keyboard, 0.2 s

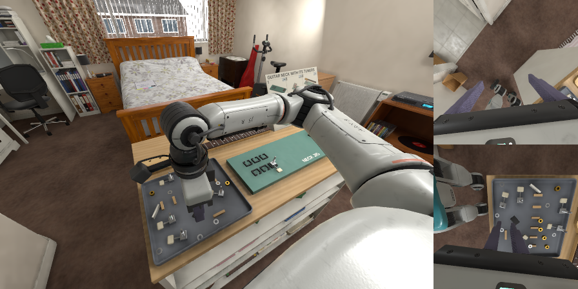R -49 381 203, 1 100 0, -34 0 94, 26. L -470 266 51, 0 100 0, 17 0 99, 128. Base. Camera 467, 0 62 78, 100 0 0

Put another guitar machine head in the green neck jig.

R> a27 f7 s22 e3
